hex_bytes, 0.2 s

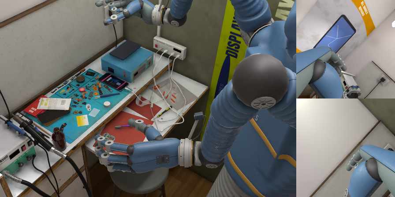R -168 725 1343, -94 15 -31, -33 -7 94, 81, tips 27 0 199, 26 143 200, 11 70 120, -19 64 107. L -78 853 762, -69 21 69, 72 8 69, 114, tips 27 -5 198, 37 -143 200, 7 -146 199, -22 -147 194. Camera 1240, 2 67 74, 100 -3 0

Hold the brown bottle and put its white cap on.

7477C585B8D276672C88F8028678077FF7B18018008008008008008007BE82A8CF7F66FB97D6548007AA8007FF85F800801868800801869800
